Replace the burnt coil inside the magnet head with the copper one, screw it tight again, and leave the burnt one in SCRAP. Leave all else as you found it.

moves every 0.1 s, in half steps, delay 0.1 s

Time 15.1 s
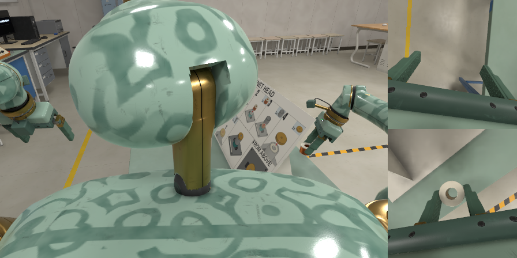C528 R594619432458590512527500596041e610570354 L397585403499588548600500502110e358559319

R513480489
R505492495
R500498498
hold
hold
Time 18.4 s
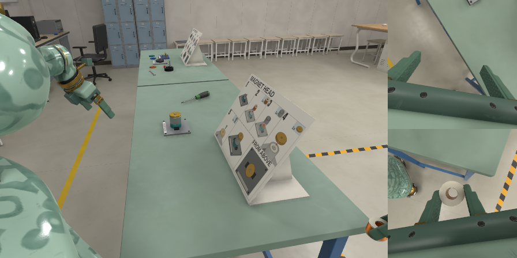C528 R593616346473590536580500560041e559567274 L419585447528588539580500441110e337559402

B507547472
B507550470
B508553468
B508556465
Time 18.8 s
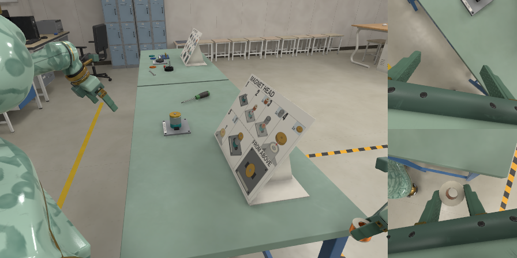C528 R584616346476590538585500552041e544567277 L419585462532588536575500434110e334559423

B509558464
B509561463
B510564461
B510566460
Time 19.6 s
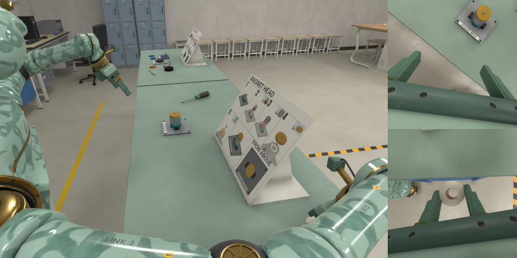C528 R559616349486590542595500531041e505567291 L426585501539588528557500418110e334558483

B512573456
B512573455
B512574455
B512574455
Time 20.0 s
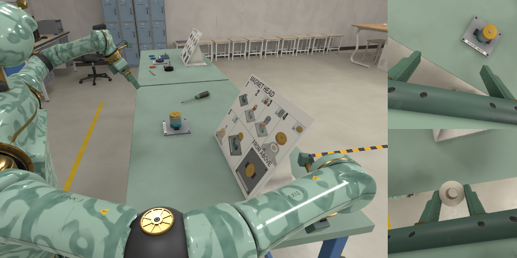C528 R545616354492590544598500517041e484567303 L434585522543588522545500411110e341559516

B512574455
B511574455
B511573456
B512573456
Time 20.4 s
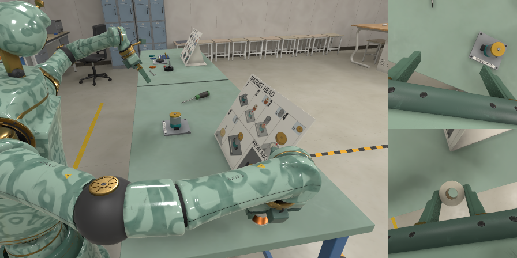C528 R532616360498590545600500504041e464567319 L445585542545588516533500405110e352559549

B512571457
B511570457
B511568458
B511567459
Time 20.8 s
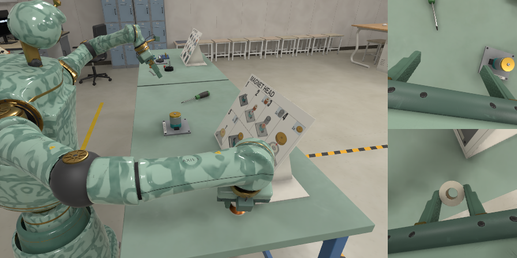C528 R520616368504590544600500491041e448567336 L458585560547588510520500402110e367559579

B510564461
B509562462
B509560464
B509558465
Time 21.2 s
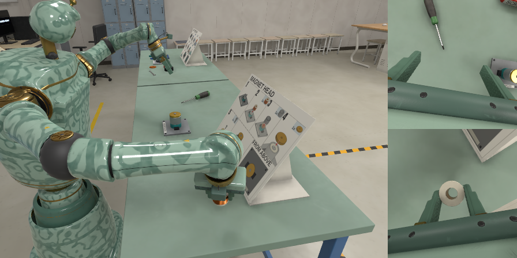C528 R511616376509590544598500479041e435567354 L472585574548588504508500400110e384559605

B508554467
B507552468
B507549471
B507545473
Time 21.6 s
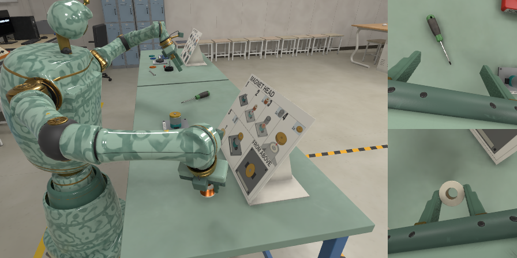C528 R503616384513590542595500469041e425567370 L485585585548588499498500400110e401559625

B506542474
B505538477
B505534480
B504530482
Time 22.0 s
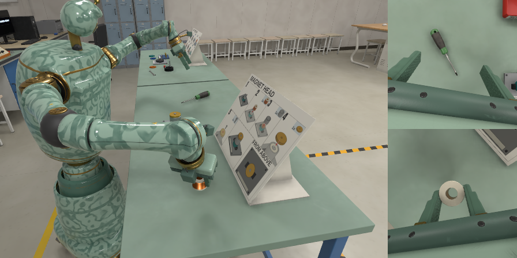C528 R499616391517590541593500462041e419567383 L495585593548588496491500400110e415559639

B503526484
B503523486
B503518489
B502514492
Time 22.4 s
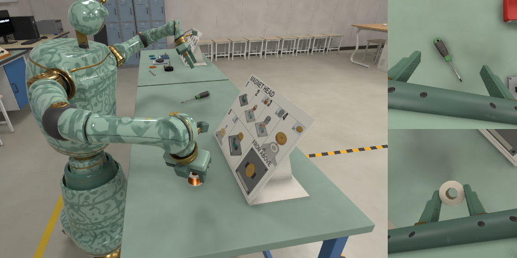C528 R496616395519590540591500458041e416567391 L502585597548588493486500401110e424559647

B501510494
hold
hold
hold
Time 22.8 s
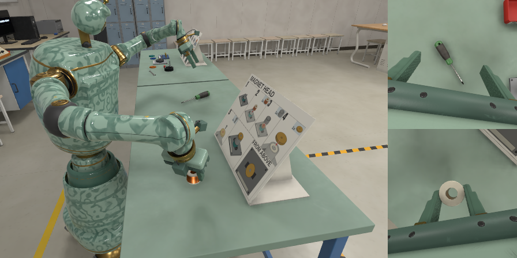C528 R495616396519590540590500457041e415567394 L504585598547588493484500401110e428559650

hold
hold
hold
hold
R494500523500498500500
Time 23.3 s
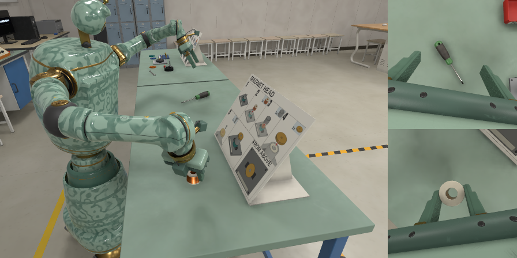C528 R495616396519590540590500457041e415567394 L504585598547588493485500401110e428559650

R488500549500496500500
R482502574500494500500
R480502592500492498500
R477504602502492499500
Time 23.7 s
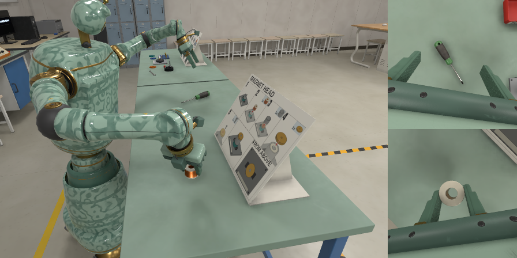C528 R493616406518590540591500459041e411568392 L504585598547588493485500401110e428559650

R476504607502492500500
R476504607502490500500
R477504610502490500500
R477504610500490500500
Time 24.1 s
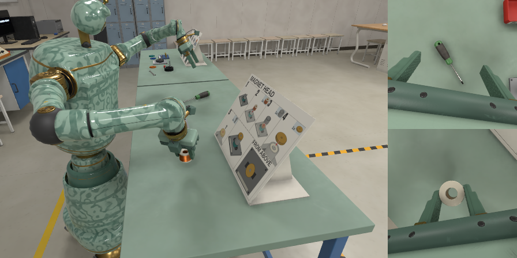C528 R488618429516590541594500465041e409570391 L504585598547588493485500401110e428559650

R476504607500490500500
R476504607502492499500
R475504609502492499500e531500518
R476504607502490500500
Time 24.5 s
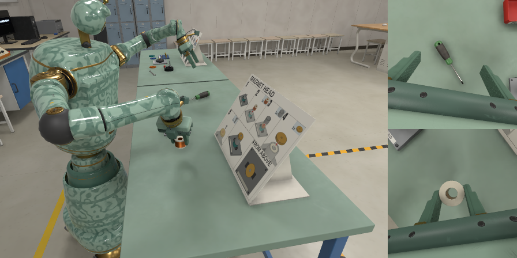C528 R483620452513590542596500471041e413572393 L504585598547588493485500401110e428558650

R480508600500490500500
R485528570
R491548535
R495548511502498500500
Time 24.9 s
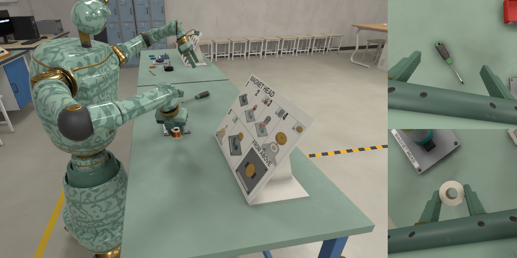C528 R479623473510590542597500477041e421573399 L504585598547588493485500401110e428559650

R498534501
R498520500
R498510500500500500517
R500502500
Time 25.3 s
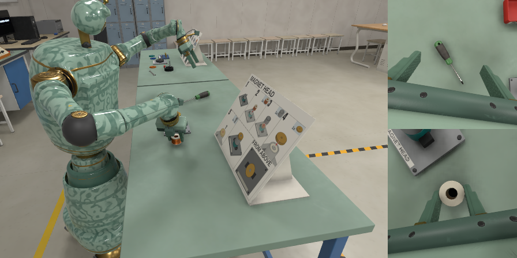C528 R478632474510590543597500478041e421577399 L504585598547588493485500401110e428559650

hold
hold
hold
hold
R499478498 L498514500499490506493
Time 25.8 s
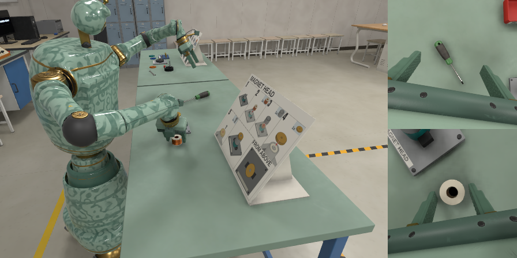C528 R478632474510590543597500478058e422578399 L504585598547588493485500401110e428559650

R499456496 L498532501496476516480
R499438496 L500552502494464523500
R499426496 L498568500493454529484
R497418495500500500500 L498576500491448535500
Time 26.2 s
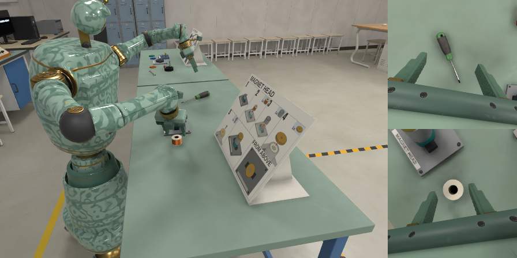C528 R478622473510590543597500477058e421574399 L504594598536593498506496400076e431557649

R497410495 L496578499493444537487
R497404495 L496574499494446534500
R499402494500500500497 L497564497493454529495
R499404496e499446506 L497548497494464523500e526494479
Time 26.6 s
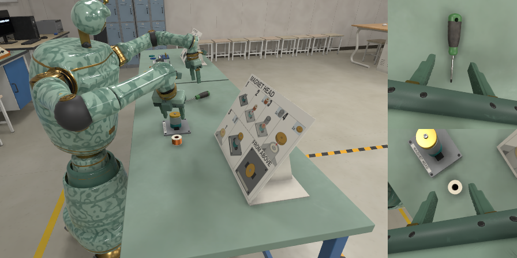C528 R478602472510590543597500477058e420565398 L503611598510599502546497411056e440556643

R497410495e500450508 L499532498496476516500
R497430495 L498514500
R499452498 L498504500500498502500
R500476500
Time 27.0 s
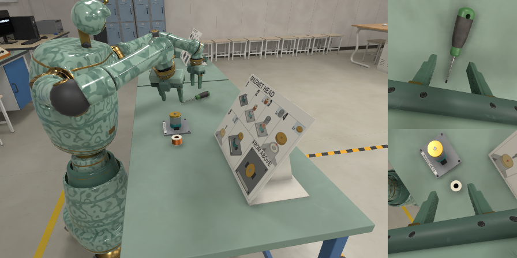C528 R478585471510590543597500477055e420555400 L503617597500600500559500419056e445555640

R498492500
hold
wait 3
L500498502
R500502500 L500496502
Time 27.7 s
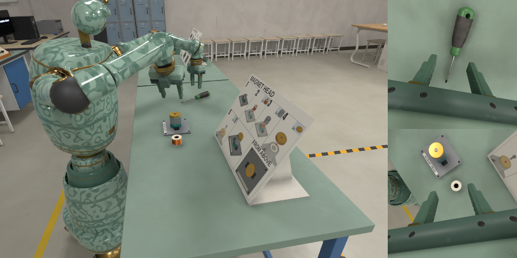C528 R477583471510590543597500478055e420554400 L503617597500600500559501419056e445555639

hold
hold
R498498501
hold
L500512498
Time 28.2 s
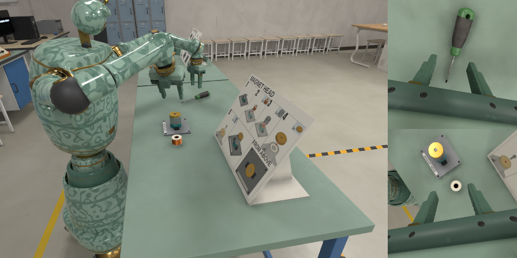C528 R478583471510590543597500478055e420554400 L503617597500600500559500419056e445555639

L503532495498502500500
L505548495
L505558495500502498500
L503556497500502498500
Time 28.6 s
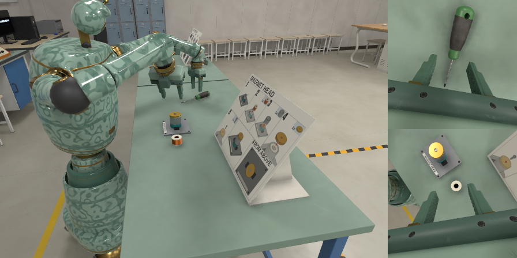C528 R477583471510590543597500478055e420554400 L504623597499600500558500418056e446558639

L500546498
L500532500
L500518502
L498506500
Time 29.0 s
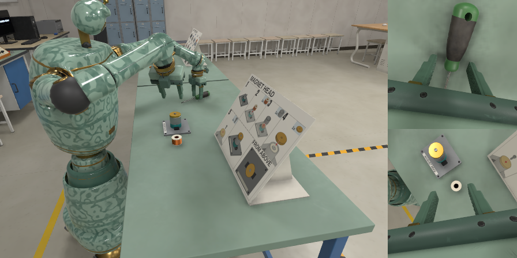C528 R477583471510590543597500478055e420554400 L505634596500600500557500418056e448561638

hold
hold
L500498502500500500460
L500498502500500500460
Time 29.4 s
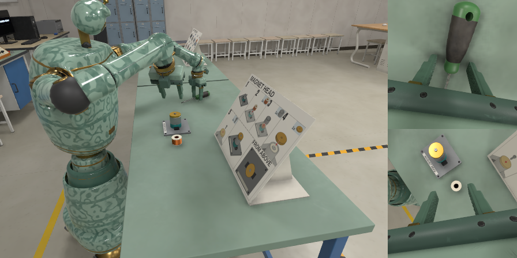C528 R477583471510590543597500478055e420554400 L505635596500600500557500418056e448562638

L500500500500500500460
L498500500500502500490
L498498500500502500490
L498498500500500500490
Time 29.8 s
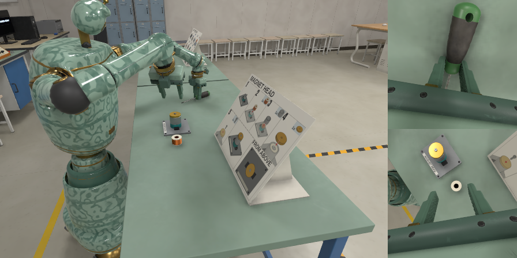C528 R477583471510590543597500478055e420554400 L505635596500600500557500418026e448562638

hold
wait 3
L500478500
L500454500
L498438493498504500500
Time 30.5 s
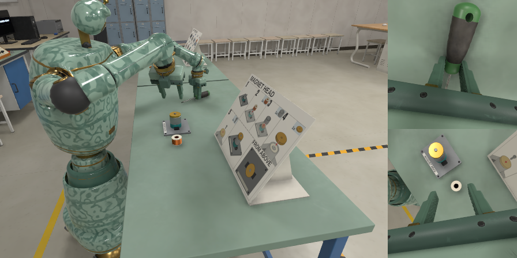C528 R478583471510590543597500478055e420554400 L505633596500600500557500418026e448561638

L493430486495510497500
L487430468489524495500
L482434446483540494500e493480502
R498494508 L476446428478554490500
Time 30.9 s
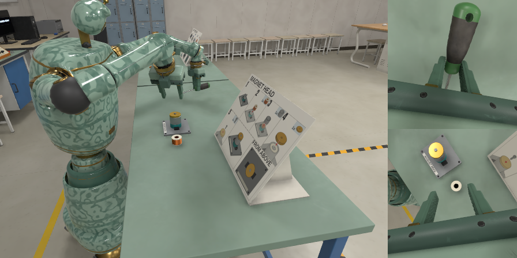C528 R477583471510590543597500478055e420554400 L503619593502600495548495413026e445558640

R500488518502496500500 L471458417474564488500
R499480531502492500500 L468464412473568485500
R501476537502492499500 L469464408471568483500
R499470545504490499500 L467462408470566478500
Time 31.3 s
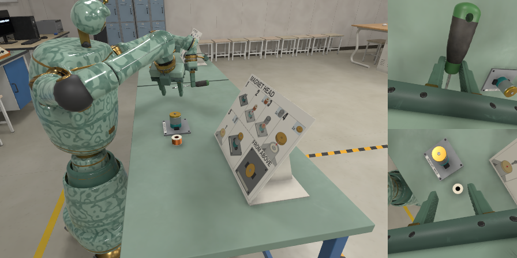C528 R477581475508589544598501480055e423553402 L498609575505597476504476403026e444557640

R500468549504488499500 L467462409470566472500
R499466553504488499500 L467462409471564468500
R499466555506488499500 L467460409471562466500
R499466553506488499500 L468460410472560462500e513506491
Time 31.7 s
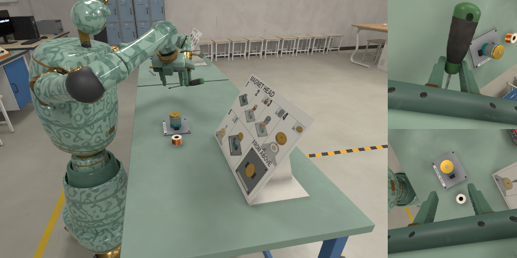C528 R478574485505588547599500489055e428549409 L491601555506589454452462421026e445559640

R499466553506488499500 L467460408471558458500e515506487
R499466553504488499500 L467460409472556456500e518506486
R500468551504490499500 L468460412472552454500
R500472543504492499500 L470460419472546454500
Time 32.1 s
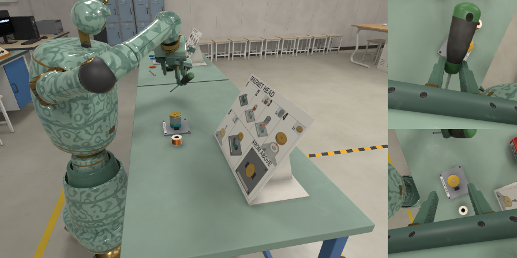C528 R478567497500586551600501498055e434546417 L484592536507575435414472458026e449560637

R500476535504492499500 L472466427475540459500
R498482526504494499500 L477474443481532469500
R498488518502496499500 L484482463487522478500
L492490482
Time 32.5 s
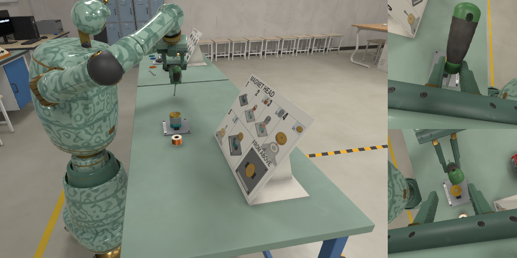C528 R478562505498585553600500504055e437544423 L478585520505561421401496490026e454562632

R499496504 L497496495497502497500
hold
hold
R498512508501498502500
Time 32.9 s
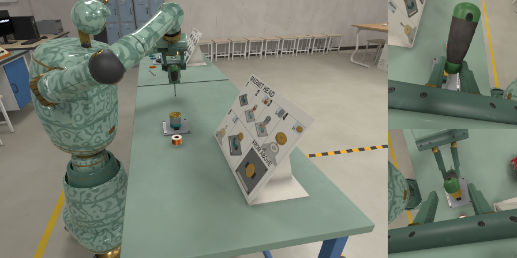C528 R478561506497584554600500505055e438543425 L477584518505558419400500494026e455563631

R496524517
R496532524500498502500
R496536526
R494538525
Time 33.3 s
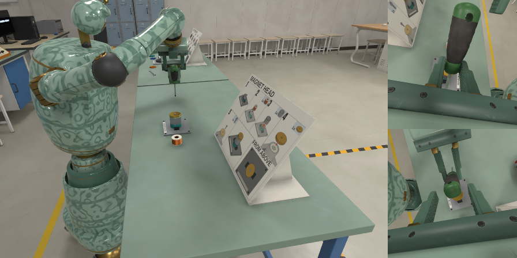C528 R477566509495584554600501506055e439546426 L477584518505558419400500494026e455563631

R496538526
R497532522
R496524516
R498514510
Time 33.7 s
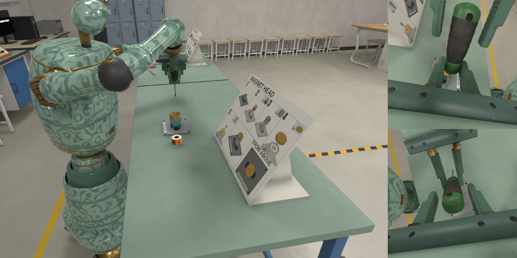C528 R477574515495584554600502506055e442550428 L477584518505559419400500494026e455563631

R499508506
hold
R498500500
R498500500500500500460
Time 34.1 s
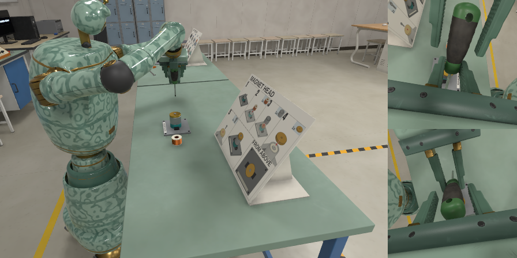C528 R477576516495584554600502506055e442551428 L477584518505558419400500494026e455563631

R498498500500500500460
R498498500500500500460
R498498500500500500467
hold
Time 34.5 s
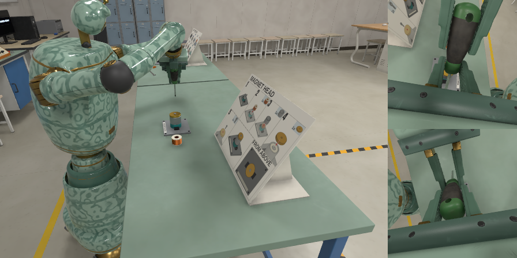C528 R477576516495584554600501506033e442551428 L477584518505558419400500495026e455563631

hold
hold
hold
L500498500500500500530
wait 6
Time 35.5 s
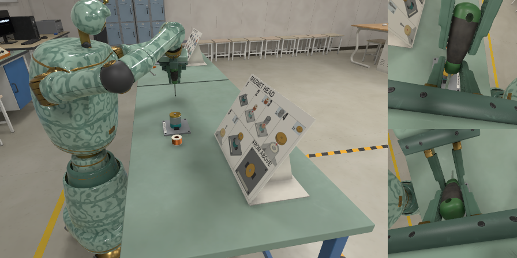C528 R477576516495584554600502506033e442551428 L477584518504558419400500495041e455563631

hold
L496494507
L497484522
L497474536
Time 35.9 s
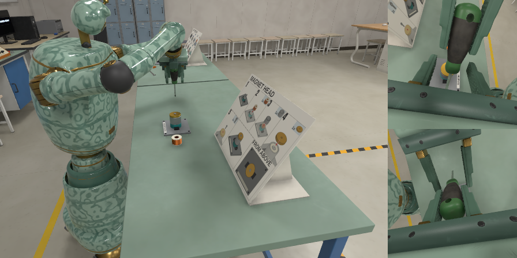C528 R477576516495584554600502506033e442551428 L477584519505558419400500494056e454563632

L496466550
L494480548506506499510
L494512534513512499500
R499500498496502499500 L496534517515514499514
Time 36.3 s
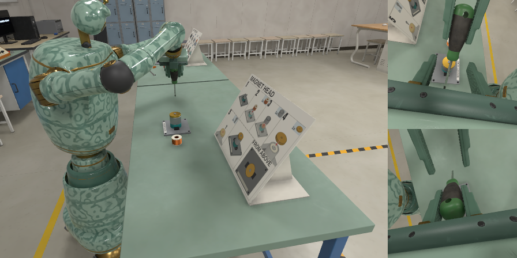C528 R477576516495584554600502506033e442551428 L476578528504560420400500496058e449563638

R499500496489508502500 L498540508514512501500
R498498493479518503500 L497528503510508500500
R498498489470524505500 L498512501
R497500487464530506500
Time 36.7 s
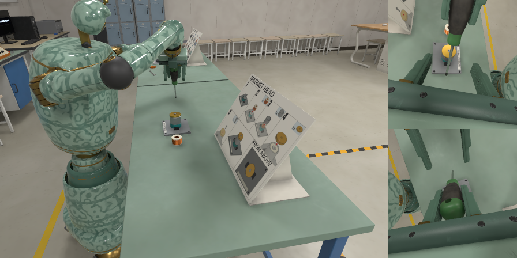C528 R477576515498589546600503499033e442547430 L476586531497567426400500504072e450564637

R496500485458532504500
R496498483458532504500
R496496485462530505500
R495496488468524505500
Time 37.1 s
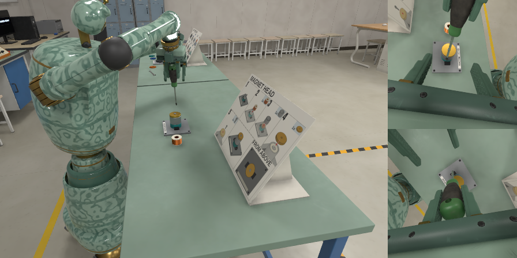C528 R476577512502598518597503475033e441536439 L476586531497567426400500505072e450564637

R496496491479518503500
R498498493487510501500
R499498498
hold
